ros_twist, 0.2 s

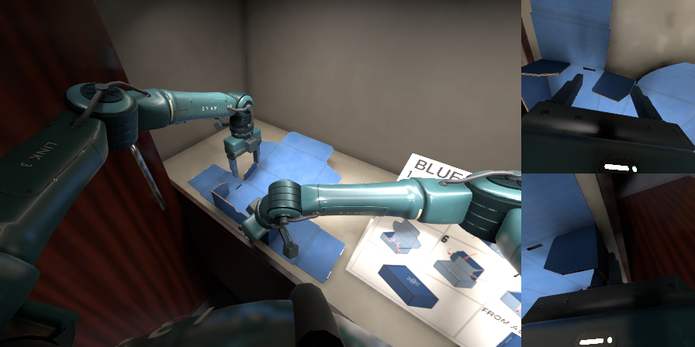R 401 96 33, 23 36 -90, -84 53 0, 4. L 601 164 73, -2 -5 -100, 85 -52 1, 86. Base. Head 12 42. Camera 109 16 505, 73 15 -67, 20 -98 0

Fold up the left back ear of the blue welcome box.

right_twist: {linear: {x: 0.000, y: 0.000, z: 0.000}, angular: {x: 0.00, y: 0.00, z: 0.00}}
right_gripper: {position: 0.000}
left_twist: {linear: {x: -0.067, y: 0.038, z: 0.043}, angular: {x: 0.10, y: 0.15, z: -0.03}}
left_gripper: {position: 0.084}
cmd_vel: {linear: {x: 0.000, y: 0.000}, angular: {z: 0.00}}
head: {pan: 0.00, tilt: 0.00}
